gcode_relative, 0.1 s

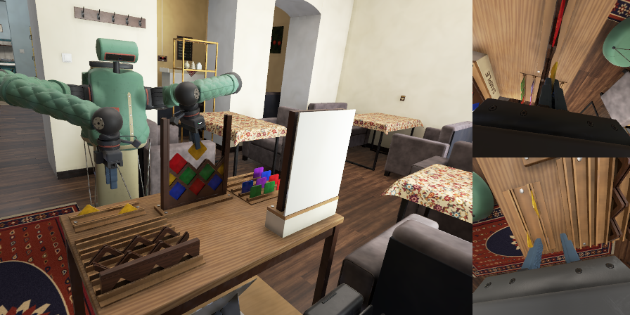R 925 -163 153, 0 0 -100, 99 15 0, 36. L 873 162 243, -4 24 -97, -99 -15 0, 2. Base. Camera 1873 -271 554, -81 50 -31, 50 86 8

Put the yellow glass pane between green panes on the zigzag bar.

T2 G91 G1 X3.6 Y-1.9 Z-6.6 A0.2 B0.0 C0.0 S0.1
